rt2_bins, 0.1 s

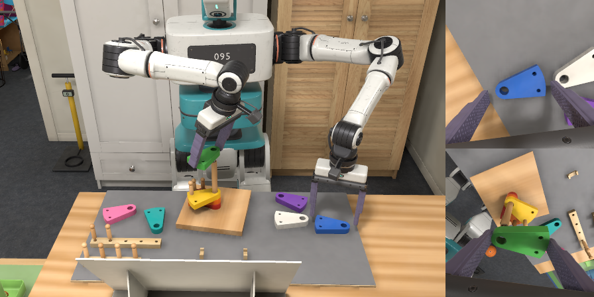R 418 -66 1032, -24 -25 -94, 72 -69 1, 96. L 499 279 857, 0 0 -100, -40 -92 0, 108. Base. Camera 1426 -102 1681, -84 7 -53, 9 100 -1

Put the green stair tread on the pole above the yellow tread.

0 128 128 124 128 128 128 84 128 128 128 128 128 128 40 128 128 128
